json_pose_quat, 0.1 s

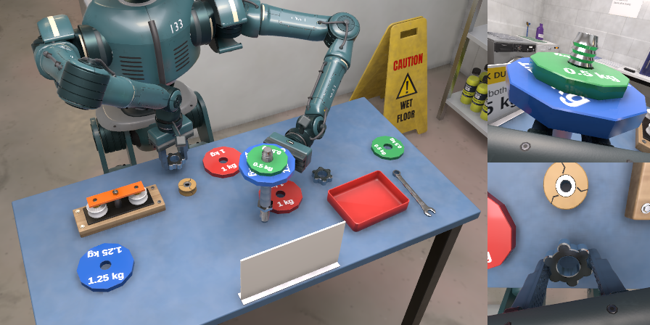R 213 -7 39, 1 1 -100, 23 -97 0, 52. L 482 132 167, 50 -87 -1, -87 -50 1, 27. Base. Camera 1267 -283 1056, -66 30 -69, 42 91 0
{"right": {"position": [0.213, -0.007, 0.039], "rotation": [0.002, -0.993, -0.117, -0.006], "gripper": 0.052}, "left": {"position": [0.482, 0.132, 0.167], "rotation": [0.353, 0.619, -0.353, 0.607], "gripper": 0.027}, "base": [0.000, 0.000, 0.000]}

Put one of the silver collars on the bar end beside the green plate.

{"right": {"position": [0.226, -0.001, 0.071], "rotation": [0.003, -0.977, -0.212, -0.005], "gripper": 0.032}, "left": {"position": [0.483, 0.132, 0.167], "rotation": [0.354, 0.619, -0.352, 0.606], "gripper": 0.008}}
